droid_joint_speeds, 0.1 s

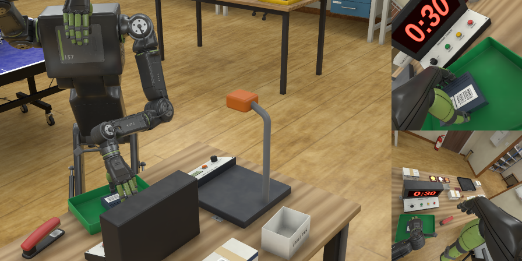R joints 125 2 -76 83 -94 104 -100, 418 85 1310, 0 0 -100, 100 0 0, 96, tips 15 -12 123, 21 106 124, 4 106 125, -13 107 122, -28 104 102. L joints 22 12 -39 90 -12 -87 69, 505 136 780, 0 -1 -100, -85 -53 0, 73, tips 15 -4 125, 21 -93 126, 4 -93 125, -13 -93 121, -28 -91 109. Torso joints 467. Camera 1976 364 1748, -90 2 -45, 4 100 -4

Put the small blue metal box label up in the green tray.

[0.00, 0.00, 0.00, -0.01, 0.00, 0.00, -0.01, 0.00, 0.000, 0.000, 0.000, 0.000, 0.000, 0.000, 0.000, 0.000, 0.000, 0.000, 0.000, 0.000, 0.000, 0.000, 0.000, -0.01, 0.00, 0.01, -0.03, 0.00, 0.03, 0.00, 0.39, 0.000, 0.000, 0.000, 0.000, 0.000, 0.000, 0.000, 0.000, 0.000, 0.000, 0.000, 0.000, 0.000, 0.000, 0.000, 0.000]
